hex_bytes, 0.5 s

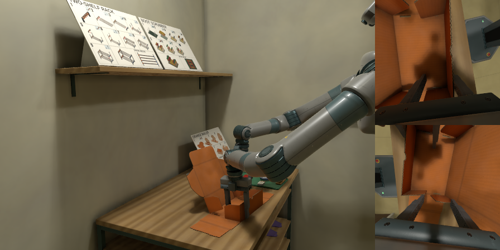R 260 503 1488, -2 100 1, -81 -3 59, 85. L 213 575 1288, 8 100 3, 84 -5 -53, 72. Base. Camera 1412, 0 13 99, 100 2 0

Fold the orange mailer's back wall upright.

8066EC84B800800800581800800800800800800742800800800
